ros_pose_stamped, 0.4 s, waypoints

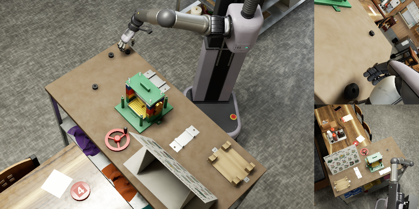R 0 -591 47, 0 0 -100, 64 -77 0, 54, tips 13 6 104, 17 73 105, 4 73 105, -11 73 102. Base. Camera 1411 -588 1646, -54 7 -84, 5 100 6
pose: {position: {x: 0.0003, y: -0.5910, z: 0.0474}, orientation: {x: -0.940, y: -0.340, z: 0.002, w: 0.001}}
gripper: {position: 0.0542}
thumb: {thumb_x: 0.0129, thumb_y: 0.0059, thumb_z: 0.1044}
index: {index_x: 0.0174, index_y: 0.0725, index_z: 0.1055}
middle: {middle_x: 0.0036, middle_y: 0.0727, middle_z: 0.1049}
ring: {ring_x: -0.0106, ring_y: 0.0729, ring_z: 0.1021}
base: {forward: 0.0000, left: 0.0000, turn_left: 0.000}

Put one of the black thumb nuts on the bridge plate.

pose: {position: {x: 0.0004, y: -0.5890, z: 0.0214}, orientation: {x: -0.940, y: -0.342, z: 0.000, w: 0.005}}
gripper: {position: 0.0545}
thumb: {thumb_x: 0.0130, thumb_y: 0.0057, thumb_z: 0.1044}
middle: {middle_x: 0.0036, middle_y: 0.0724, middle_z: 0.1046}
ring: {ring_x: -0.0106, ring_y: 0.0731, ring_z: 0.1021}
base: {forward: -0.0001, left: -0.0002, turn_left: 0.000}
